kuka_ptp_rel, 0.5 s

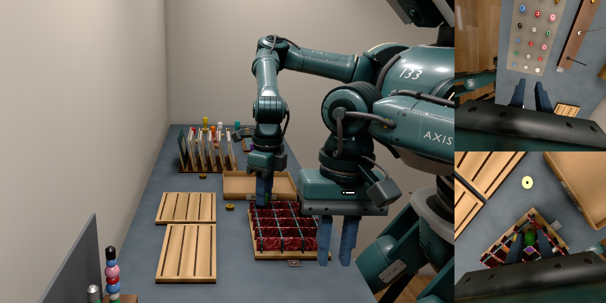R joints 101 17 -110 106 -85 71 -64, 384 -17 63, 0 0 -100, -49 -87 0, 27. L joints 112 87 -104 126 96 -96 -50, 331 363 152, 1 0 -100, 100 1 1, 20. Torso joints 342. Base. Camera 495 853 466, -2 -95 -32, -100 2 2

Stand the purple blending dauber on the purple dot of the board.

R: PTP_REL {A1 3.37, A2 1.41, A3 1.79, A4 1.10, A5 3.61, A6 2.05, A7 -1.10}
R: GRIP(31.7)
L: PTP_REL {A1 -0.17, A2 0.03, A3 -0.15, A4 0.09, A5 -0.22, A6 0.25, A7 0.04}
SET_torso({t1 1.8})
